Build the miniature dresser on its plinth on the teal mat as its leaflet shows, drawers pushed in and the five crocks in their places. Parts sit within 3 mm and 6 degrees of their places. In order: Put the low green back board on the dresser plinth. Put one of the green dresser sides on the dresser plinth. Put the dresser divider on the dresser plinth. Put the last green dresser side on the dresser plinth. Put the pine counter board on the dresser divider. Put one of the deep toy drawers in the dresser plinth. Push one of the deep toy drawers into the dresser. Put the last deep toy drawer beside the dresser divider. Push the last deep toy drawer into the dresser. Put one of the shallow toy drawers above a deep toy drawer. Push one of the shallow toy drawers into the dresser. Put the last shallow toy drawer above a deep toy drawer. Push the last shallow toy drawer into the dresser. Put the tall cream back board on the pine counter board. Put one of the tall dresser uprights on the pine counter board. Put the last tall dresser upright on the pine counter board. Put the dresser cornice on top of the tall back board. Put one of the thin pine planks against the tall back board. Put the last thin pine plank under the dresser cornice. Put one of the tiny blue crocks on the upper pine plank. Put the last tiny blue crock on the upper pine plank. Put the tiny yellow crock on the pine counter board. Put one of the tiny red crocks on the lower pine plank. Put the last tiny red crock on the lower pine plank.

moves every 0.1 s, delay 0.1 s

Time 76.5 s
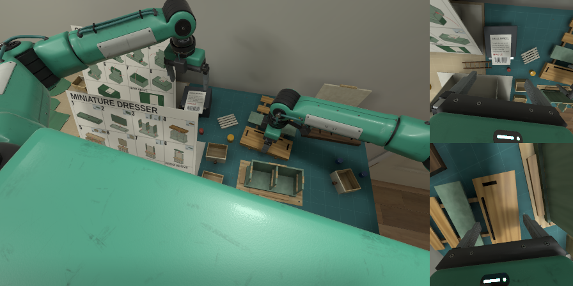C563 R547672342500600500463500407097e618588289 L475626373500600500595500468110e388580339

R500518498500500500500
R500515499
R500511499
hold
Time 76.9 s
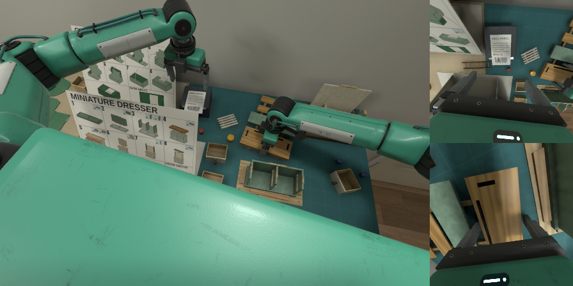C563 R547679342500600500463500407097e617592289 L475626373500600500595500468110e388580339

hold
hold
hold
R501499499500500500460
R500499499500500500460
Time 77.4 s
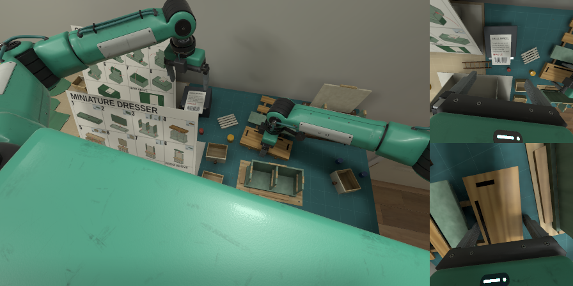C563 R547679342500600500463500407091e617592289 L475626373500600500595500468110e388580339

R500499499500500500460
R500499499500500500490
R500498499500500500490
R500492499500500500490
R500482499
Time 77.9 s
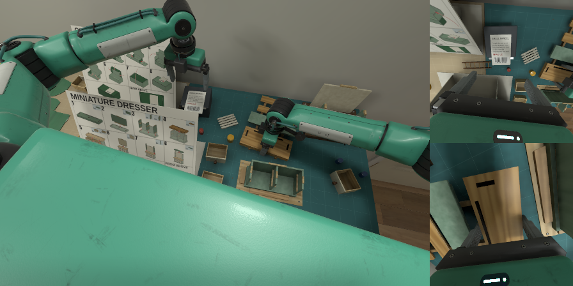C563 R547678342500600500463500407084e617591289 L475626373500600500595500468110e388580339

R501469498
R500457496500499500500
R501447492500496500500
R503443486500494500500
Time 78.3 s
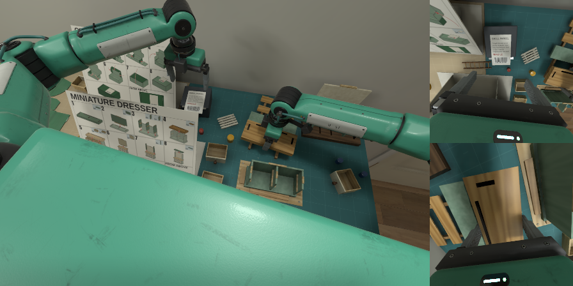C563 R547661340500600500466500406084e622583289 L475626373500600500595500468110e388580339

R505449474500493500500
R507459459499492500500
R510474447499491500500
R511487440500490500500
